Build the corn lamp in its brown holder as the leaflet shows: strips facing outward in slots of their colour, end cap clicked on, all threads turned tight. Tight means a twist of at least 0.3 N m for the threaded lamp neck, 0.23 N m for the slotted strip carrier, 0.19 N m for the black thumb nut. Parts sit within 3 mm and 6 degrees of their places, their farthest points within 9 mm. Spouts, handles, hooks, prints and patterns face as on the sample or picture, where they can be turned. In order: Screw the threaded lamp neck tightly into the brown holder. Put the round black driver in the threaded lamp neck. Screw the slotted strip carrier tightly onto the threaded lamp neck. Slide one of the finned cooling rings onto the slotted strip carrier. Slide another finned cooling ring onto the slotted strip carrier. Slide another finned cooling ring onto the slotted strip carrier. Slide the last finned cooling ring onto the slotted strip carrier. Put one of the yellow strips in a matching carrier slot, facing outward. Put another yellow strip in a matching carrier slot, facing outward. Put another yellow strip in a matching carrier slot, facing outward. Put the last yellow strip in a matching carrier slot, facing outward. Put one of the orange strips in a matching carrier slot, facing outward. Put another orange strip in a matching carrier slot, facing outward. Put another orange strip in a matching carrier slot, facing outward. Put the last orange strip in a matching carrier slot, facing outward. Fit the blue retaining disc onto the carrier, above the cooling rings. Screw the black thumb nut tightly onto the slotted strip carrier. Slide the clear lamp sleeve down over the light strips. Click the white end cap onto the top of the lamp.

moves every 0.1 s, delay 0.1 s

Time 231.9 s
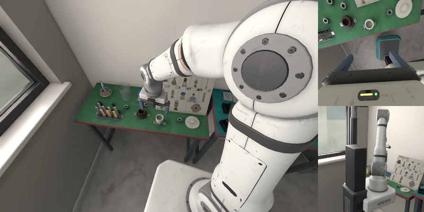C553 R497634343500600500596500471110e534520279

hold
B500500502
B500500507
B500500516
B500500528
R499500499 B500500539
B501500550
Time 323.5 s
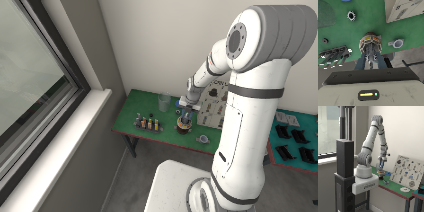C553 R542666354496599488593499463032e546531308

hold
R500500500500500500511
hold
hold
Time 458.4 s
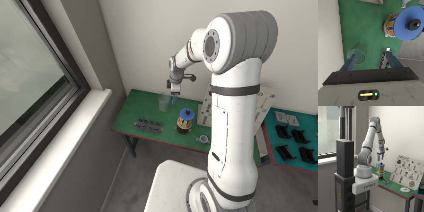C553 R523653383500600500507500400093e537534311

R479519533500456500500
R480523531501459500500
R482526527501464500500
R488526519500476500500
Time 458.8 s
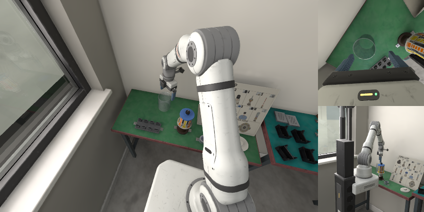C553 R515661396500600499562499421106e532545323

R494522510500488500500
R498513503
hold
R500500500
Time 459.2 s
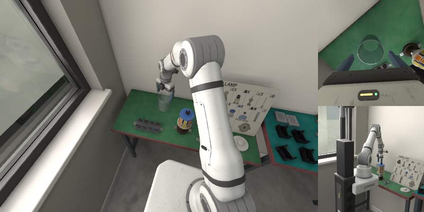C553 R512669400500600499574499433106e529552330

hold
R500501500
R500508500
R501516500
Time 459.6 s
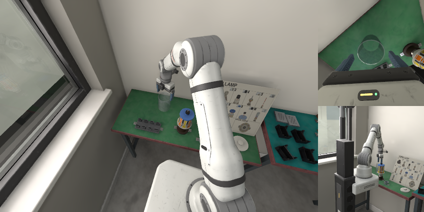C553 R512669400500600499574499432106e529553330

R501521500
R500519500
R500511500
R500504500
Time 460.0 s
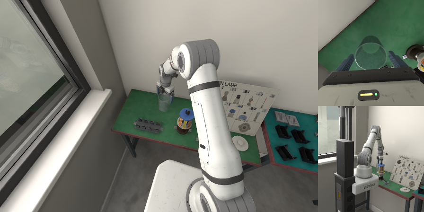C553 R512677400500600499574499432106e529556333

hold
R500500499500500500497
hold
hold
R500499500500500500497
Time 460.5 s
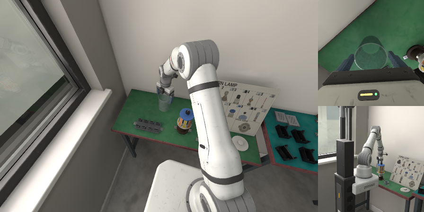C553 R513677400500600499574499432103e529557333

hold
R500499500500500500497
hold
R500500500500500500497
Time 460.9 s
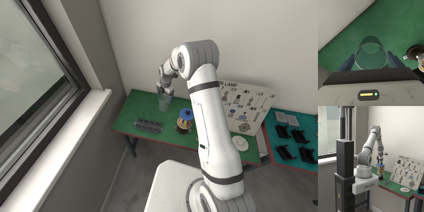C553 R512677400500600499574499432097e529557333

hold
R500500500500500500497
hold
R500500499500500500497
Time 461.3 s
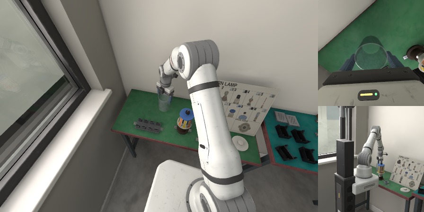C553 R512677400500600499574499432091e529557333

hold
R500500500
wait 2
R500488500
R500475499
R501459498
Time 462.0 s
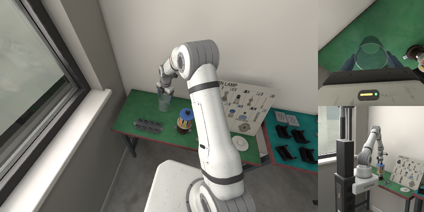C553 R513676400500600499574499432090e529556333

R502450497
R503445496
R505446492
R508448488
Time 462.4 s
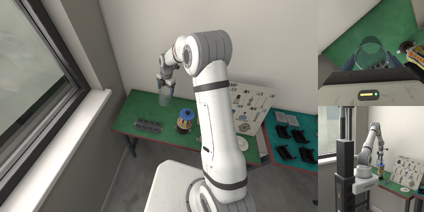C553 R513657399500600499574499432090e531547325

R510449485
R513451480
R516455474
R520460469
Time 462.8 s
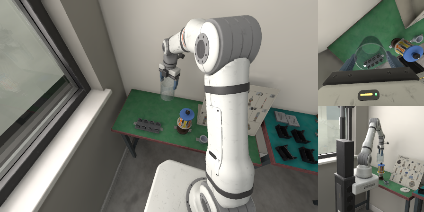C553 R517637393500600499574499432090e535535313

R523466464500500500500
R525473461
R526480457
R528487456
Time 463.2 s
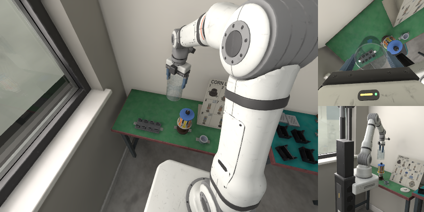C553 R526623379500600500574500432090e541525296

R529493455
R528499457500500500500
R524505462
R517513474
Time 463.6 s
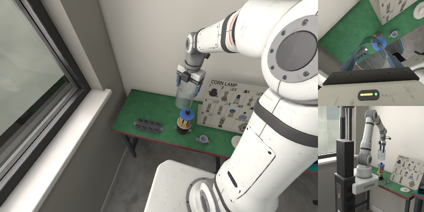C553 R537619361500600500574500432090e546518279

R509520486
R503523496
R501521499
R500513500
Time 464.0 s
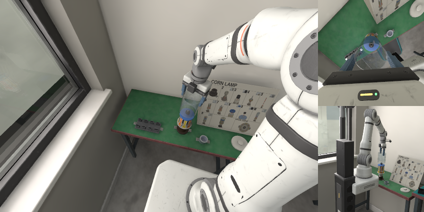C553 R542626354500600500574500432090e547518276

hold
hold
hold
R500501499
R500504498
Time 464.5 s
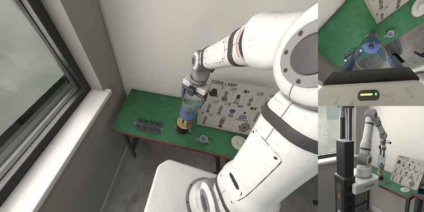C553 R542630354500600500574500432090e547518278

R500507498
R500509499
R500507500
hold
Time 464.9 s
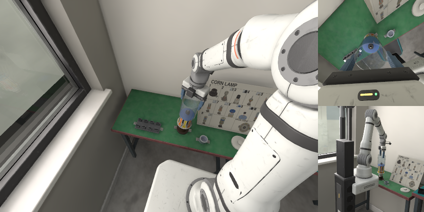C553 R542632353500600500574500432090e547518279

hold
hold
R500508500
R500518500
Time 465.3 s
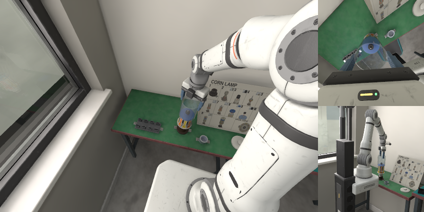C553 R542633354500600500574500432090e547518280

R500527500
R500531500
R500533500
R500532500
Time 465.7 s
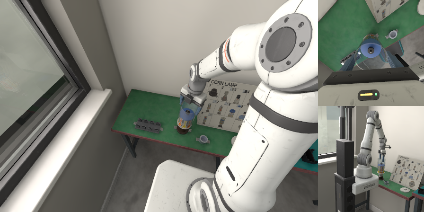C553 R542644354500600500574500432090e546520286

R500526499
R500519499
R500510500
R500503500
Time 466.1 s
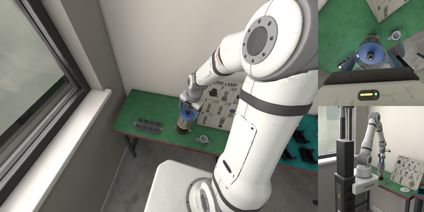C553 R542655354500600500574500432090e546524294

hold
hold
hold
hold
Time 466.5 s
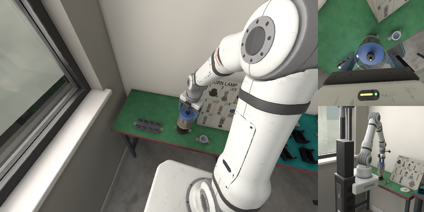C553 R542655354500600500574500432090e546524295

hold
R500500500500500500510
hold
hold
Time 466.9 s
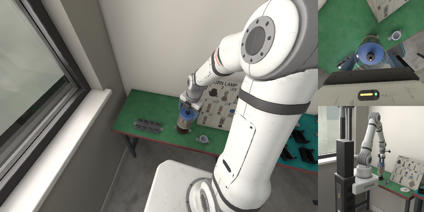C553 R542655354500600500574500432091e546524295

hold
hold
hold
hold
R500488500
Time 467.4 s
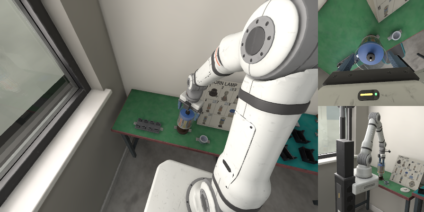C553 R542655354500600500574500432100e546524295

R500475500
R500465499
R501466499500500500460
R508475498500500500460
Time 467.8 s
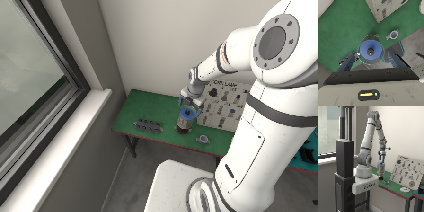C553 R542645354500600500574500432100e546521289

R517487495500500500460
R532500491500500500460
R544508488500500500463
R551514486
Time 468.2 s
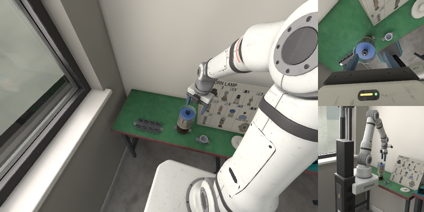C553 R551641351499600500574500432072e549519283

R552516485
R551518485
R551519485
R551520485
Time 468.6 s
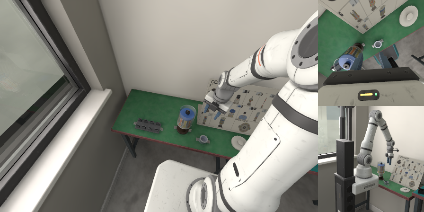C553 R572647345499600500574501432048e555520284

R551521485
R550523485
R549524486499500498500
R548525486
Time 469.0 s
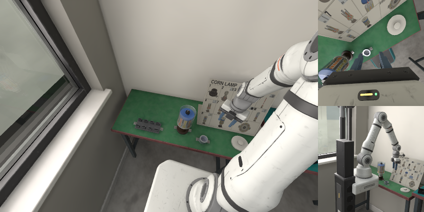C553 R592656339499600500574501432048e565523288

R548527487
R547530487
R545533487
R542536488
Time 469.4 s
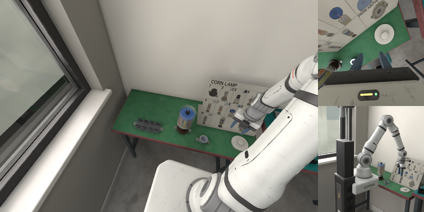C553 R611667334500600499574500432048e579529295

R538539489
R531543491
R523544494
R513537496
